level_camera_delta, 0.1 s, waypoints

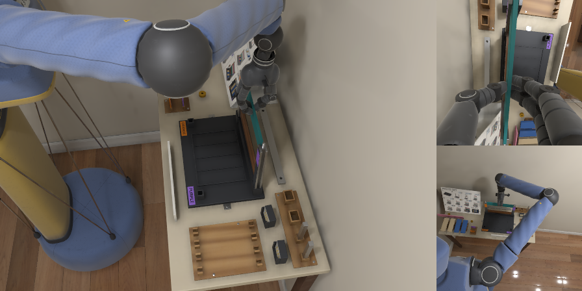R 110 934 821, -8 100 -2, -98 -8 -15, 1, tips 0 -13 176, 15 11 178, -15 10 178. Base. Camera 2066, 0 81 58, 100 0 0

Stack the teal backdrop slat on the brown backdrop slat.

R499526500500500500499t500528484i500476488m500477488 B500500500
